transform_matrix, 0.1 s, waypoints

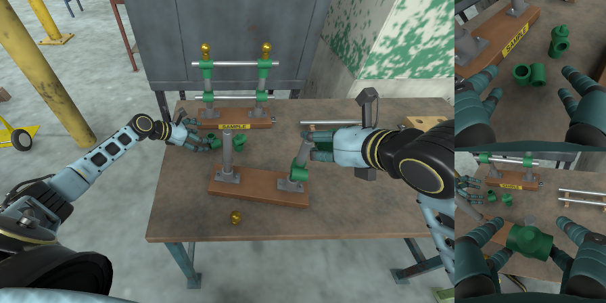R 495 -32 287, 64 43 -64, 56 -83 0, 69, tips 19 -42 131, 19 42 131, -19 23 130, -19 -23 130. L 596 337 68, 66 -51 -54, -61 -79 -1, 83, tips 18 50 131, 19 -50 131, -19 -50 131, -19 50 131. Base. Camera 125 32 609, 61 26 -75, 40 -92 0
right matrix: 0.537 0.555 0.636 0.495 0.355 -0.832 0.426 -0.032 0.765 -0.003 -0.644 0.287; gripper: 0.069; thumb: 0.019 -0.042 0.131; index: 0.019 0.042 0.131; middle: -0.019 0.023 0.130; ring: -0.019 -0.023 0.130
left matrix: 0.426 -0.615 0.664 0.596 -0.338 -0.789 -0.514 0.337 0.839 -0.005 -0.544 0.068; gripper: 0.083; thumb: 0.018 0.050 0.131; index: 0.019 -0.050 0.131; middle: -0.019 -0.050 0.131; ring: -0.019 0.050 0.131
base: 0.000 0.000 0.000

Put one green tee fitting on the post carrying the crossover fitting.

right matrix: 0.533 0.563 0.632 0.544 0.358 -0.826 0.434 0.002 0.766 -0.005 -0.642 0.280; gripper: 0.068; middle: -0.019 0.007 0.126; ring: -0.019 -0.007 0.125
left matrix: 0.433 -0.613 0.661 0.596 -0.341 -0.790 -0.510 0.337 0.834 -0.005 -0.551 0.068; index: 0.019 -0.050 0.132; ring: -0.019 0.051 0.131
base: 0.000 0.001 0.000
